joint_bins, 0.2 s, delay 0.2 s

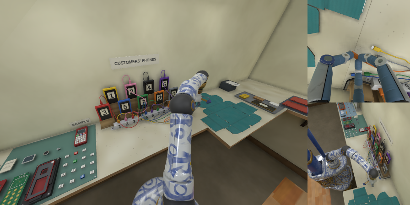R joints 27 39 -41 61 26 90 -141, 427 -393 41, 1 5 -100, 19 98 5, 8, tips 0 -22 145, 7 3 145, -7 3 144. Torso joints 294. Base. Head -26 35. Camera 19 112 516, 74 -36 -57, -44 -90 0

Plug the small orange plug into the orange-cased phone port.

123 105 125 139 137 125 157 0 128 128 128 128 128 128 128 128 128 128 128 128 128 128 128
